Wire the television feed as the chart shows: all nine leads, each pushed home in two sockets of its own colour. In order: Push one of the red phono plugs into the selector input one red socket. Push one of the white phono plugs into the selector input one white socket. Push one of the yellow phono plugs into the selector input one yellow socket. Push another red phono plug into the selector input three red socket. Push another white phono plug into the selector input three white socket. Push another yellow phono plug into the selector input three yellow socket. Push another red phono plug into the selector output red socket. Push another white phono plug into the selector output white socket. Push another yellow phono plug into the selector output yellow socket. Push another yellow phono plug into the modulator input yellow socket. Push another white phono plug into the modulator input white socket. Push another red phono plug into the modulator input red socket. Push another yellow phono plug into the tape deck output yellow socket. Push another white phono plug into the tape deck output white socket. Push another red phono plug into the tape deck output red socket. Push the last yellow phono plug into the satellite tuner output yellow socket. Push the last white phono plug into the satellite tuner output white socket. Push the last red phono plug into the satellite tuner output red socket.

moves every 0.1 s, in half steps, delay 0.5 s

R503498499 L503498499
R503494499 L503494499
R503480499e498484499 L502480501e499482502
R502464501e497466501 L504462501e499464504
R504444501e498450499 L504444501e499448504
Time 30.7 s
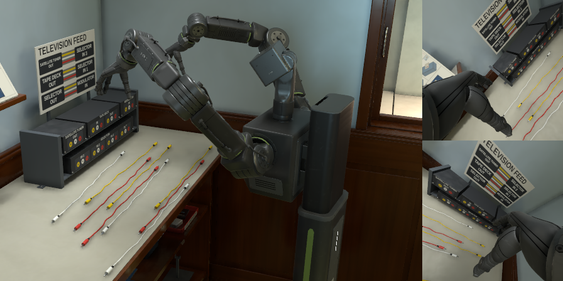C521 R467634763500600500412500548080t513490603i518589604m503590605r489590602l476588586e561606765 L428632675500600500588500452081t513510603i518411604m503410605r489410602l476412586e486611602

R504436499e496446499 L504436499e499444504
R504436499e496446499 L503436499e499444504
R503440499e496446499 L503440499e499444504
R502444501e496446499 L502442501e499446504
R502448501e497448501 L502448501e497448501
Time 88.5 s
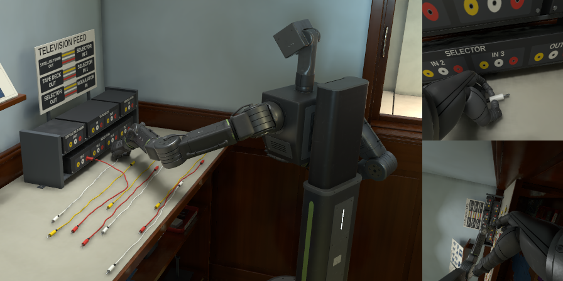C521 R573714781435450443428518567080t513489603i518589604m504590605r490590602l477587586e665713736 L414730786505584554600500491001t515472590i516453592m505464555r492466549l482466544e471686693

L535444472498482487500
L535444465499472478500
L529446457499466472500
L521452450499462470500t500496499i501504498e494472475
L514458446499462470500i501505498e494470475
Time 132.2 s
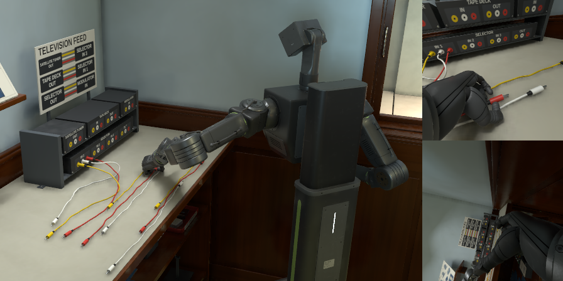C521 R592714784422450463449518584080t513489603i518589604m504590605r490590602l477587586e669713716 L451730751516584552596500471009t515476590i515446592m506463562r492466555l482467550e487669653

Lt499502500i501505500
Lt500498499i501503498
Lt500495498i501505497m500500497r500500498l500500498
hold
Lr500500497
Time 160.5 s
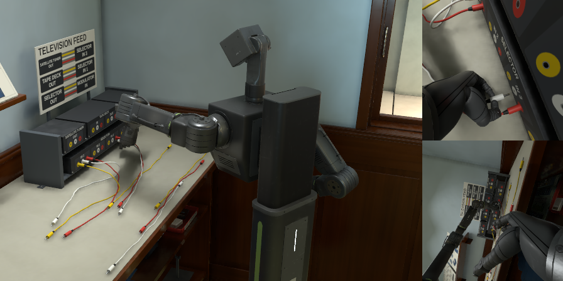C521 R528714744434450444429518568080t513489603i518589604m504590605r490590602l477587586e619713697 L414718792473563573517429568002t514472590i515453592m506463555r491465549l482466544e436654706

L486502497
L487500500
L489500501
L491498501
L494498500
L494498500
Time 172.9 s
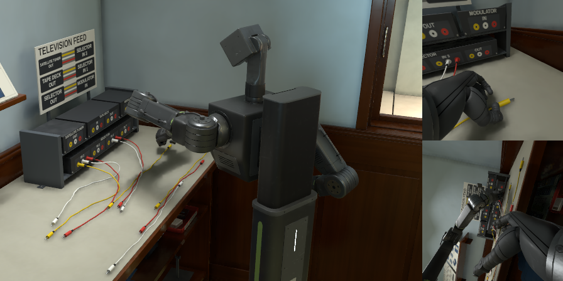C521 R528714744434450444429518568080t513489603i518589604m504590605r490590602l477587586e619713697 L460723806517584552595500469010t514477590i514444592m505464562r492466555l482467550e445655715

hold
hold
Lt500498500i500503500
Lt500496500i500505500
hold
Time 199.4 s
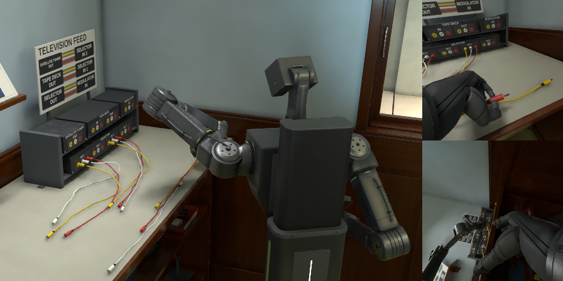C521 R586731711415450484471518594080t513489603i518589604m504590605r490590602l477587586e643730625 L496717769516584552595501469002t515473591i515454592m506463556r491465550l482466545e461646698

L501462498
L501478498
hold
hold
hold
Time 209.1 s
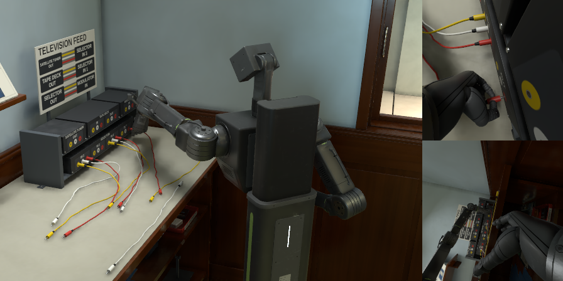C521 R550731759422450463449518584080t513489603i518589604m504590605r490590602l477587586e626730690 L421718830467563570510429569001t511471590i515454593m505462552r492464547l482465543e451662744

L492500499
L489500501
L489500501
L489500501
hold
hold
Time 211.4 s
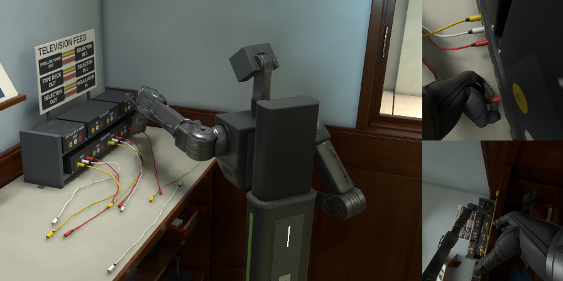C521 R549731759422450463449518584080t513489603i518589604m504590605r490590602l477587586e626730690 L419718830469564570510429570008t512476590i515448593m506462553r492464548l482465544e451663745

L529500489505510516500
L530502487505510516500r500500501l500500501
L522502491r500500501l500500501
L512502496503504505500r500500501
hold
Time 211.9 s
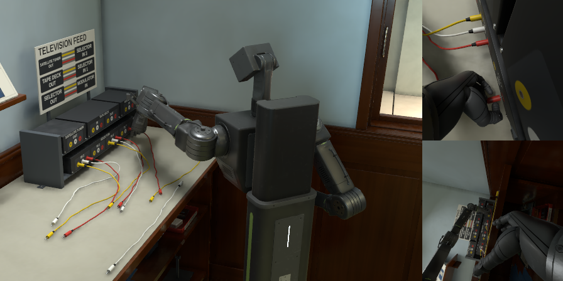C521 R549731759422450463449518584080t513489603i518589604m504590605r490590602l477587586e626730690 L420718830468563571512429569010t514477591i514444592m505464562r492467553l482467548e451663745

hold
hold
Lt500498500i500503500
Lt500496500i501506500
hold
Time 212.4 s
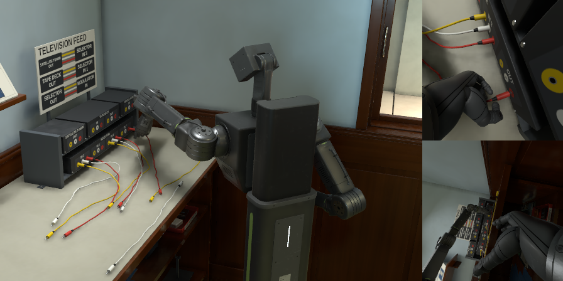C521 R549731759422450463449518584080t513489603i518589604m504590605r490590602l477587586e626730690 L424719829467558574522428566010t514476591i514444592m505464562r492467555l482467550e448658741

Lt500497500i501506500
Li500506500
Lt500498500i500506500
Li501506499
Lt500497500i501506499
Lt500498499i500500499
Lt501492496i502508495m500500499l500500499
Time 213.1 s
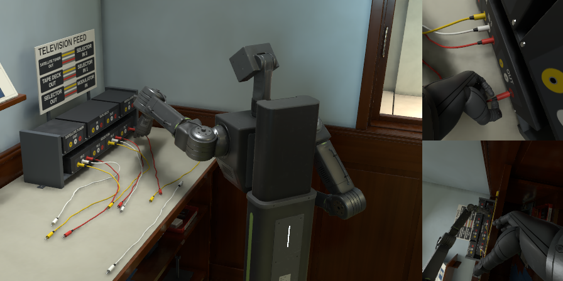C521 R549731759422450463449518584080t513489603i518589604m504590605r490590602l477587586e626730690 L424719829467558574522428566003t514473591i515450592m506464562r492467555l482467550e448658741

Lt502484490i503515488m500500497r500500498l500500498
Lt503479486i505520484l501500498
Lm500500497r500500497l501500498
L496498499m500500497l501499498
L491498501t502483489i504517487r500500498
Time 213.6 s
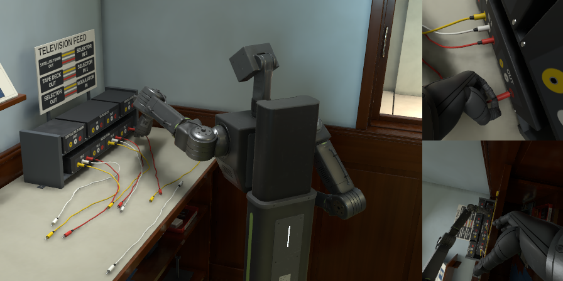C521 R549731759422450463449518584080t513489603i518589604m504590605r490590602l477587586e626730690 L424719829467558574522428566000t514471591i516456593m506464562r492467555l482467550e448658741

L487498502t502486492i503514490m500500497r500500498l500500498
L482496502t502484490i503516488r500500498l500500498
L482496502t503482489i504518486m500500497r500500498
L480496502t504481487i505519484r500500498l500500498
L478496501t504479485i505521482r500499498l500499498
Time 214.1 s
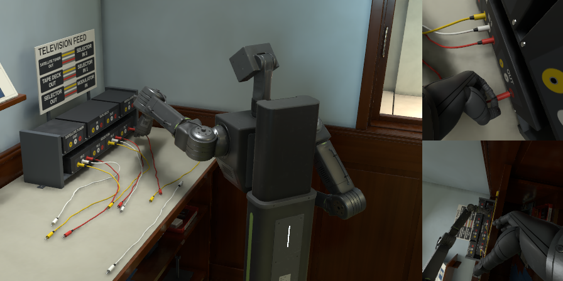C521 R549731759422450463449518584080t513489603i518589604m504590605r490590602l477587586e626730690 L424719829467558574522428566000t515470591i516456592m506464558r492467552l483467547e448658741

L483498501m500499499
Lm500499499
Lr499499499l500499499
L492498499
L498500499t503479486i505521483
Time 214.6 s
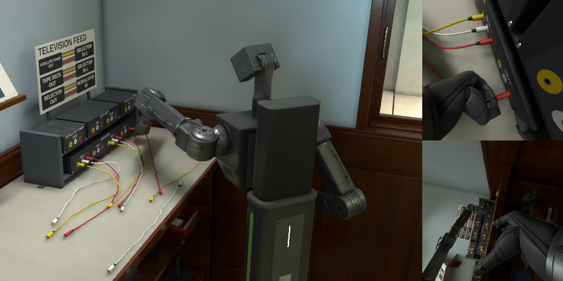C521 R550731759422449463449518584080t513489603i518589604m504590605r490590602l477587586e626730690 L423718829467558574522428566000t514469591i516456592m506464554r492467550l482467545e448659742

L499500497t503485491i504514489m500500502r500500501l500500501
Lt501497498i501501496m500500505r500501503l501501504
Lt500506500i499490499m499499507r500501507l501503505
Lt500508500i498488499m499501507l501502506
Lt500509501i498488501
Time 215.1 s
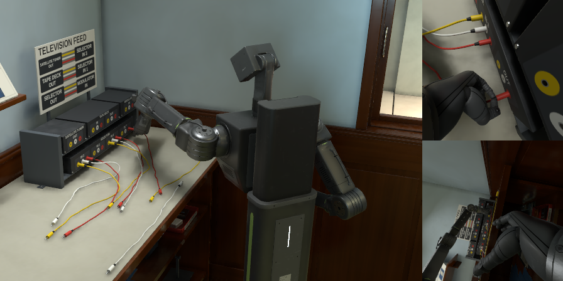C521 R550731759422449463449518584080t513489603i518589604m504590605r490590602l477587586e626730690 L423718829467558574522428566000t514469591i516456592m506463553r491465547l482465543e448659742

Lt500505500i499495500m500501503r500500502
L503498499t500501500l500500501
Li500501500r500500501
hold
hold
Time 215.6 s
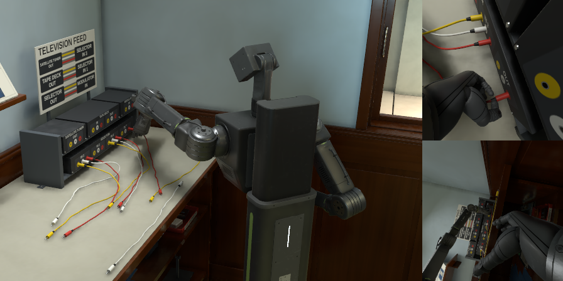C521 R549731759422450463449518584080t513489603i518589604m504590605r490590602l477587586e626730690 L422719829467558574522428566008t514475590i515446591m505463561r491466554l483468548e448659741

Li500501500
hold
L503492492
L506480481
L515462467500504500500
L529444457500514500500
L547426455500524500500
L567412457500534500500
L583406467498540499500
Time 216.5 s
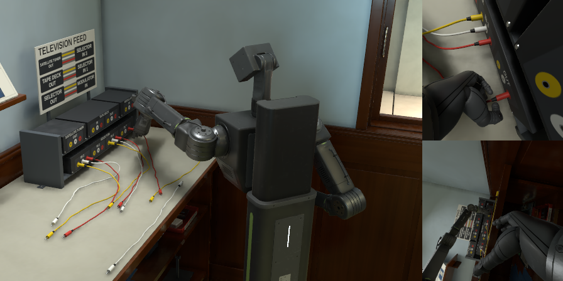C521 R549731759422450463449518584080t513489603i518589604m504590605r490590602l477587586e626730690 L423718829467558574522428566011t514477590i514444591m505464562r491466555l482468550e448658741

L592404478498542499500
L590412488498540499500
L582420496500536500500
L570434498500530500500
L557446500500524500500
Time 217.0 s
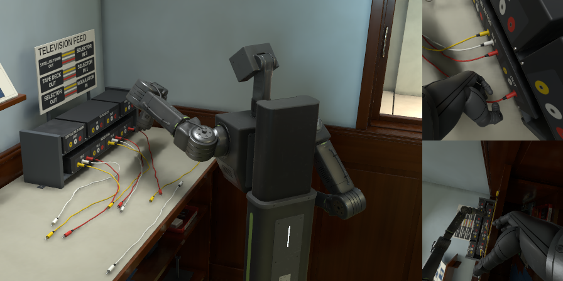C521 R549731759422450463449518584080t513489603i518589604m504590605r490590602l477587586e626730690 L430707821475558578529428563011t514477590i514444591m505464562r491466555l482468550e442648732

L542462501500518500500
L523476499
hold
hold
L501498498
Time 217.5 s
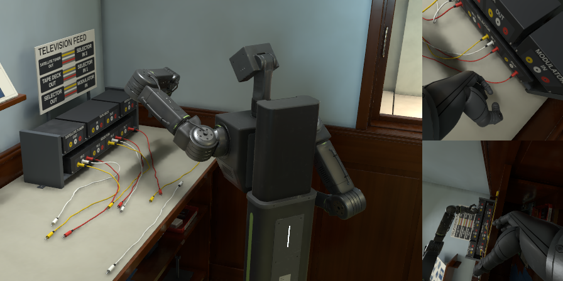C521 R549731759422450463449518584080t513489603i518589604m504590605r490590602l477587586e626730690 L447690819496558581545428554011t514477590i514444591m505464562r491466555l482468550e443638725

hold
hold
B495502500
B485506500
B474510500
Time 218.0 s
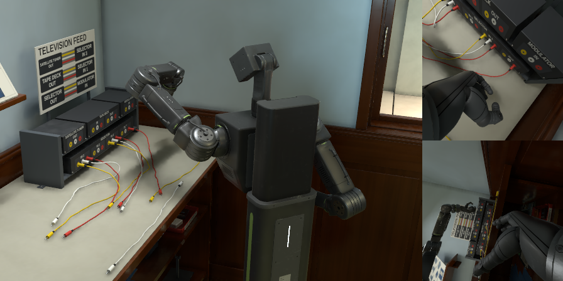C521 R549731759422450463449518584080t513489603i518589604m504590605r490590602l477587586e626730690 L453685819503558581549428550011t514477590i514444591m505464562r491466555l482468550e444636725

B465513501
B457517501
B449520501
B443522501
B439523501
B437524501
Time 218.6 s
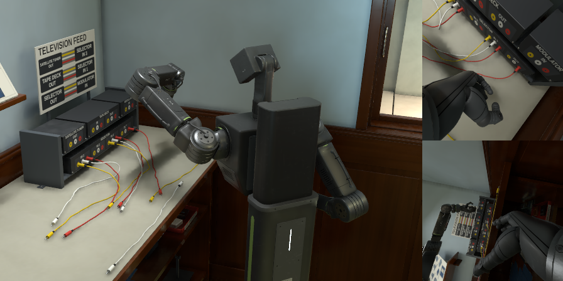C521 R550731751422450463449518584080t513489603i518589604m504590605r490590602l477587586e627730684 L454685811503559581549428550011t514477590i514444591m505464562r491466555l482468550e444636718

B437524501
B439524501
B442523501
B447520501
B454517501
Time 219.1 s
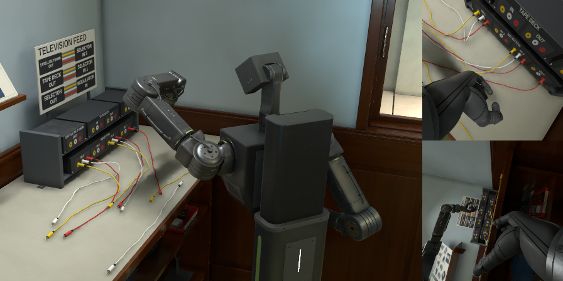C521 R553731719422450463448518584080t513489603i518589604m504590605r490590602l477587586e629730655 L456685779502558581549428550011t514477590i514444591m505464562r491466555l482468550e447636689

B462515501
B471512500
B481507500
B492503500
hold
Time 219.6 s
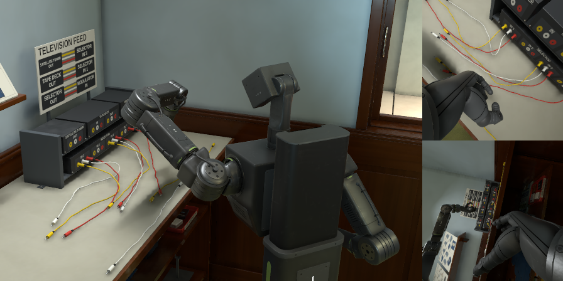C521 R556731686422450462448518584080t513489603i518589604m504590605r490590602l477587586e633730621 L459685745502558581548428550011t514477590i514444591m505464562r491466555l482468550e450636654

hold
hold
hold
hold
hold
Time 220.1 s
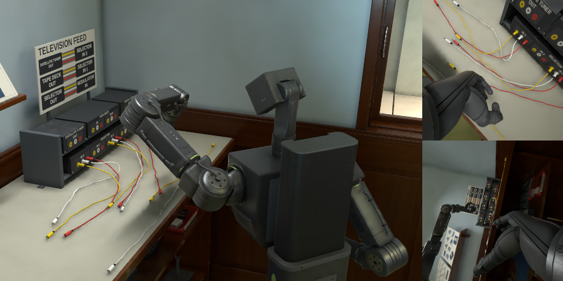C521 R557731674422450462448518584080t513489603i518589604m504590605r490590602l477587586e634730607 L460685733502558581548428550011t514477590i514444591m505464562r491466555l482468550e452636640

hold
L506508487494512506500
L513518475489522513500
L518524466483532518500
L520526465483534520500
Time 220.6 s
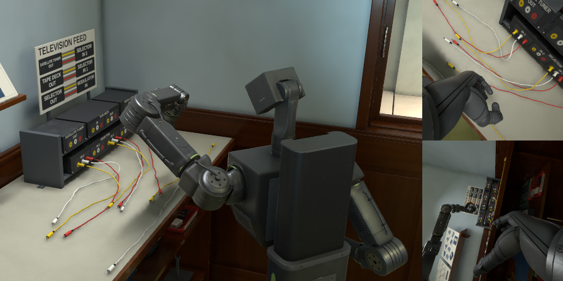C521 R557731675422450462448518584080t513489603i518589604m504590605r490590602l477587586e634730607 L460685734502558581548428550011t514477590i514444591m505464562r491466555l482468550e451636640

L520528465482536521500
L520530465484538522500
L520530465485538525500
L520530465487538525500
L520530467487536525500
L520532467489536526500
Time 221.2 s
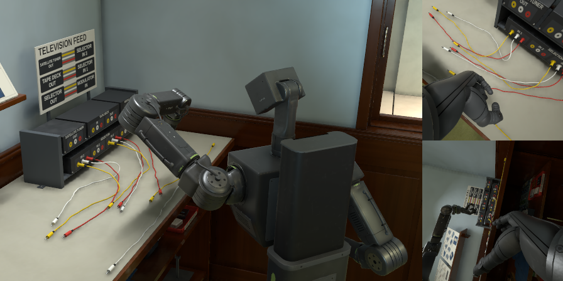C521 R557731675422450462448518584080t513489603i518589604m504590605r490590602l477587586e634730607 L462689730508565576561437547011t514477590i514444591m505464562r491466555l482468550e450636638

L520534467491536527500
L520534467491538527500e502492494
L520534467493538527500
L519534468495538528500
L519536468497536528500
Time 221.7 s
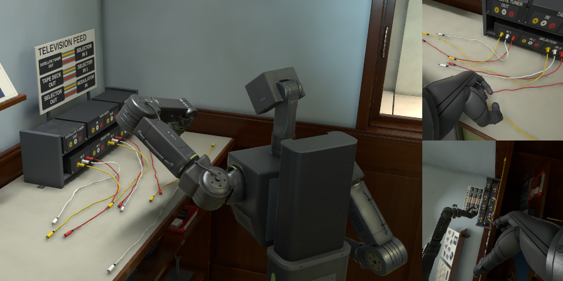C521 R557731675422450462448518584080t513489603i518589604m504590605r490590602l477587586e634730607 L466695722515574566582453533011t514477590i514444591m505464562r491466555l482468550e449636636

L518538470497536527500
L518540472499536527500
L515542473501536528500
L515544475501536528500
L514546477502534524500
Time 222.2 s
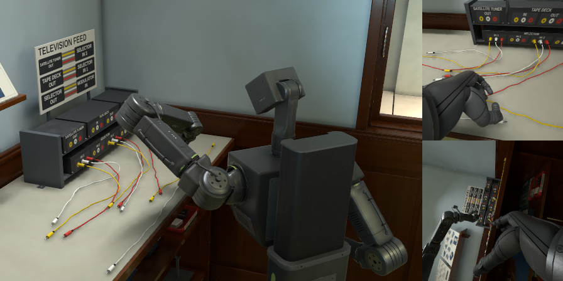C521 R557731675422450462448518584080t513489603i518589604m504590605r490590602l477587586e634730607 L470703716516580557595472512011t514477590i514444591m505464562r491466555l482468550e449634635

L512546483502524518500
L508540488503514509500
L504528493
Le502502507
hold
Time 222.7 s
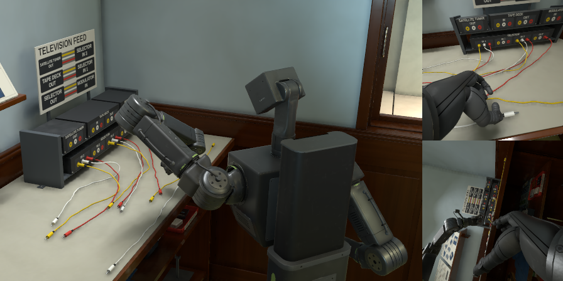C521 R557731675422450462448518584080t513489603i518589604m504590605r490590602l477587586e634730607 L473712710514584553599492486011t514477590i514444591m505464562r491466555l482468550e449636635

hold
hold
hold
L504508514500502500500
L509516530500504500500
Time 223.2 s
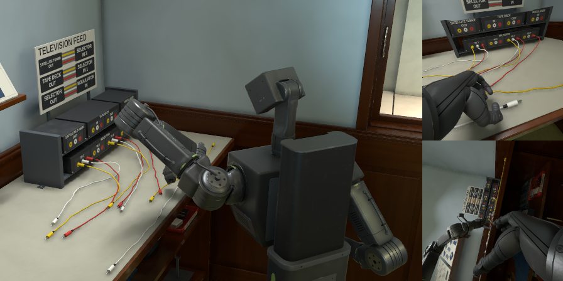C521 R557731675422450462448518584080t513489603i518589604m504590605r490590602l477587586e634730607 L475719708513584553597500475011t514477590i514444591m505464562r491466555l482468550e448639638

L513528542500506500500
L514536545500508500500
L512540534500508500500e504542533
L508542520e491550520
L504536508e487546513
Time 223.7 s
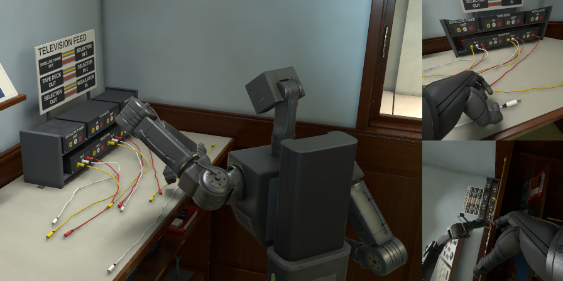C521 R557731675422450462448518584080t513489603i518589604m504590605r490590602l477587586e634730607 L475720709514584553597500475011t514477590i514444591m505464562r491466555l482468550e449639638

L499528502
L500516500
hold
hold
hold
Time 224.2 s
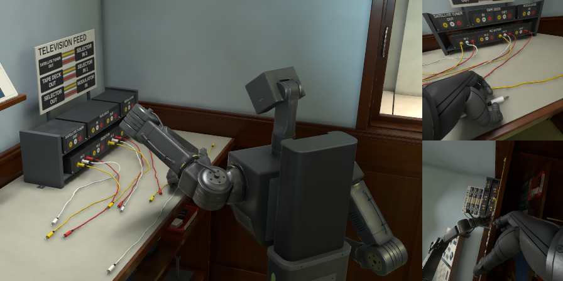C521 R557731675422450462448518584080t513489603i518589604m504590605r490590602l477587586e634730607 L477728716516584552596500470011t514477590i514444591m505464562r491466555l482468550e450646645

Lt500498500i500503500
Lt500496500i500505500
hold
Li501505500
Lt500498500i501505500
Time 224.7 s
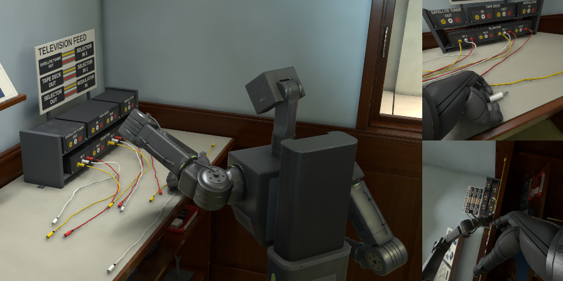C521 R557731675422450462448518584080t513489603i518589604m504590605r490590602l477587586e634730607 L477730717516584552595500470010t514477590i514444591m505464562r491466555l482468550e449650646

Lt500498500
Li500505500
Lt500501500i500501500
Lt500497499i501504498m500500498r500500499l500499499
Lt500496498i501505497m500500497r500500497l501500498
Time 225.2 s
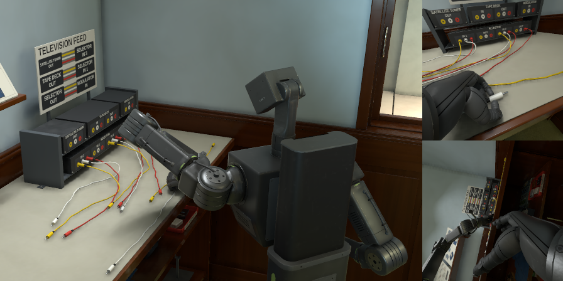C521 R557731675422450462448518584080t513489603i518589604m504590605r490590602l477587586e634730607 L477730717516584552595500470004t515473590i515450591m505464562r491466555l482468550e449650646

Li501505498
Lm500500497l501500498
Lm500500497r500500498l500500498
Lt500496499r500500498l500500498
Lm500500497r500500498l500500498
